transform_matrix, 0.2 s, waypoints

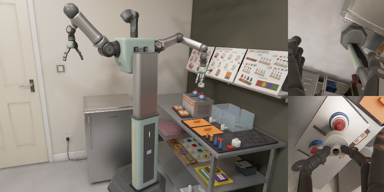R -130 -664 338, 0 0 -100, -33 94 0, 17, tips 0 -19 144, 23 84 143, 0 16 146, -23 87 141. L 392 399 564, 0 0 -100, 0 -100 0, 126, tips 0 76 145, 23 -74 147, 0 -74 147, -23 -74 147. Base. Camera -1378 907 728, 79 -56 -27, -57 -82 1
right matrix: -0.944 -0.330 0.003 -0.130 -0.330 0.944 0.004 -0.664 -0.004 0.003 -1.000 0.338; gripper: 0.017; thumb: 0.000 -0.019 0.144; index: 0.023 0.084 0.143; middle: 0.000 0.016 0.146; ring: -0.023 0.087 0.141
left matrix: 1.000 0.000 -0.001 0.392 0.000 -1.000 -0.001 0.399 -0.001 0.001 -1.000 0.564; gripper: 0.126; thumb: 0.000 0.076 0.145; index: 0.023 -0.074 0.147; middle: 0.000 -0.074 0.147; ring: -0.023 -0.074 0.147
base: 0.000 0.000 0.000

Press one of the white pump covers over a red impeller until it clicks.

right matrix: -0.944 -0.330 0.005 -0.130 -0.330 0.944 0.004 -0.664 -0.006 0.002 -1.000 0.338; gripper: 0.001; thumb: 0.000 -0.012 0.142; index: 0.023 0.088 0.140; middle: 0.000 0.005 0.142
left matrix: 1.000 0.000 -0.002 0.392 0.000 -1.000 0.000 0.399 -0.002 0.000 -1.000 0.564
base: 0.003 0.000 0.020
